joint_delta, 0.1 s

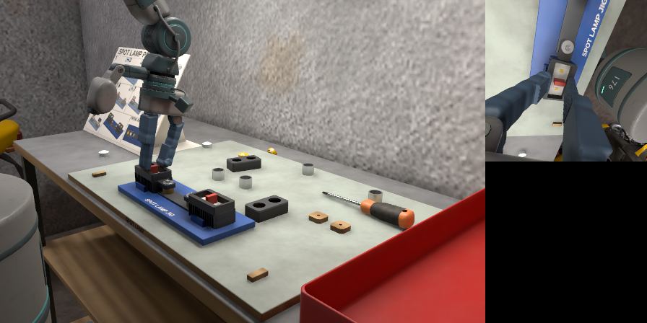R joints 7 21 127 0 44 -93, 390 -44 82, -21 2 -98, -97 7 22, 26. Torso joints 133. Base. Camera -69 -811 362, 65 70 -30, 73 -68 0

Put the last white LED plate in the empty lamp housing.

R498504499496502505508 B500500500
